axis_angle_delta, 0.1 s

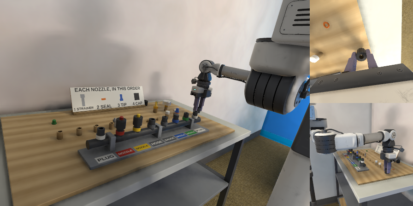R 646 -274 49, 0 0 -100, -3 -100 0, 28. Base. Camera 76 496 312, 74 -61 -28, -60 -79 14

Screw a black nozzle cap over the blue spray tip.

position: -1.7 3.9 2.9; rotation: 0.00 -0.01 1.00 6.7; gripper: 2.0
base: 0.0 0.0 0.0
